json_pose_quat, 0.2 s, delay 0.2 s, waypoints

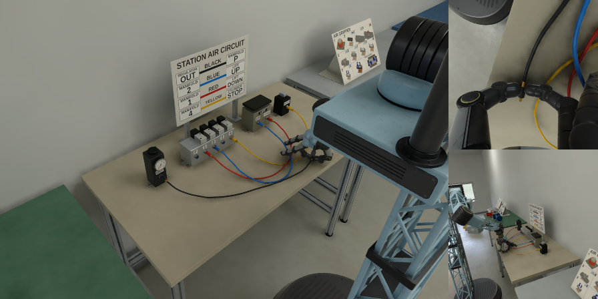R 427 -217 14, 13 -13 -98, 90 43 7, 5, tips 0 -16 157, 30 123 159, 0 12 159, -30 126 155. Base. Camera -213 828 1008, 59 -50 -63, -65 -76 0
{"arm": {"position": [0.427, -0.217, 0.014], "rotation": [0.091, 0.533, 0.841, -0.018], "gripper": 0.005, "thumb": [0.000, -0.016, 0.157], "index": [0.030, 0.123, 0.159], "middle": [0.000, 0.012, 0.159], "ring": [-0.030, 0.126, 0.155]}, "base": [0.000, 0.000, 0.000]}

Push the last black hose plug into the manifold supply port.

{"arm": {"position": [0.440, -0.164, 0.064], "rotation": [0.080, 0.458, 0.885, -0.018], "gripper": 0.000, "thumb": [0.000, 0.001, 0.146], "index": [0.030, 0.128, 0.153], "middle": [0.000, -0.015, 0.140]}}
